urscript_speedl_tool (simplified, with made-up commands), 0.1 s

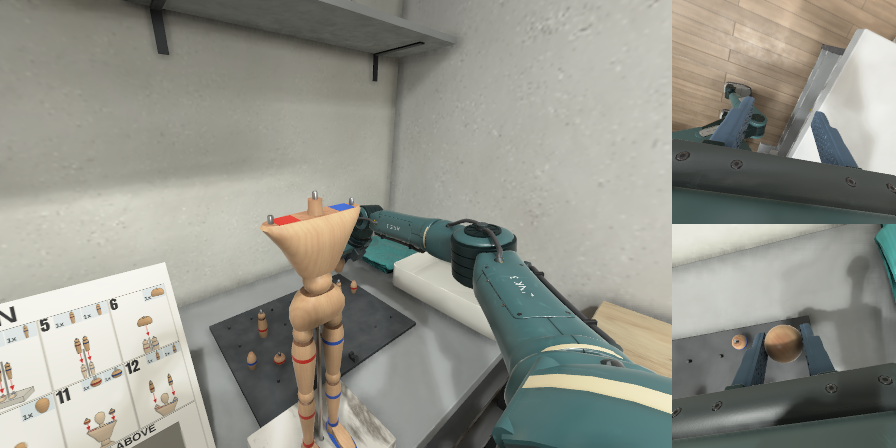R 6 387 731, -37 82 44, 76 0 65, 37. L -490 362 -305, -1 100 1, -72 -1 69, 66. Base. Head -40 20. Camera 463, 0 34 94, 100 0 0

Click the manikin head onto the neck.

right: speedl(in_tool([0.093, -0.045, -0.219, 0.04, 0.00, -0.09]), a=5)
right: rq_move(192)
left: speedl(in_tool([0.000, 0.000, 0.000, 0.00, 0.00, 0.00]), a=5)
left: rq_move(103)
set_base([0.000, 0.000, 0.00])
set_head([0.00, 0.00])
